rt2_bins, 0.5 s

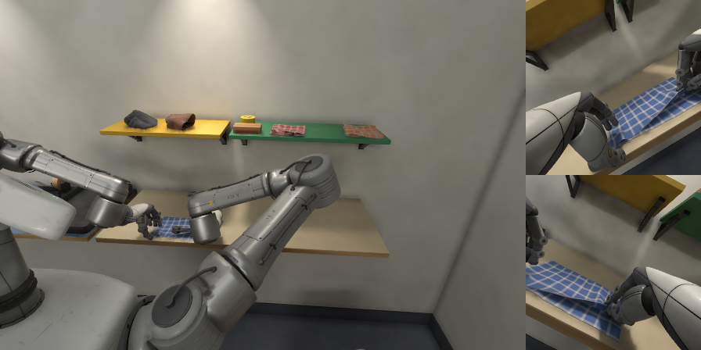R 587 -132 26, 38 17 -91, 93 -4 38, 0, tips 19 54 132, 28 59 137, 6 47 131, -12 51 132. L 567 56 36, 24 -14 -96, -97 1 -24, 41, tips 14 -22 134, 25 -80 135, 7 -80 135, -11 -80 131. Base. Camera -194 -364 622, 91 4 -42, 5 -100 2

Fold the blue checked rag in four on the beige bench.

0 128 128 128 128 128 128 255 128 128 128 128 128 128 128 128 128 128 128 128 127 128 129 128 131 128 152 128 128 128 128 128 128 128 128 128 128 128 128 128 128 128
